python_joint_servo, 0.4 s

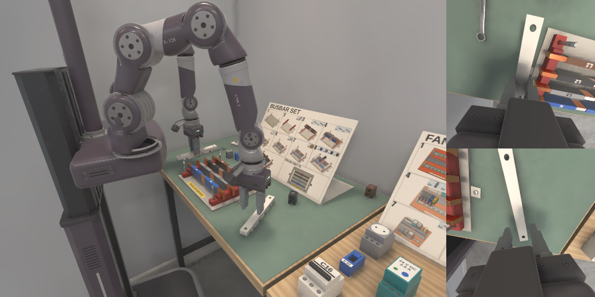R joints 27 21 46 100 1 13 -62, 339 -330 931, 1 0 -100, 57 -82 0, 40. L joints -12 23 33 126 7 -2 17, 299 138 943, 1 0 -100, 21 -98 0, 23. Torso joints 808. Base. Camera 60 -855 1361, 33 87 -38, 93 -37 -6
right.servo_j([0.471, 0.359, 0.803, 1.752, 0.009, 0.220, -1.085])
right.gripper.move(0.040)
left.servo_j([-0.213, 0.401, 0.571, 2.195, 0.125, -0.036, 0.302])
left.gripper.move(0.023)
torso.move(0.808)
base.move(0.000, 0.000, 0.000)

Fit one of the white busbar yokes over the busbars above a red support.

right.servo_j([0.472, 0.357, 0.803, 1.753, 0.011, 0.220, -1.088])
left.servo_j([-0.406, 0.383, 0.400, 2.308, 0.017, 0.047, 0.563])
left.gripper.move(0.000)
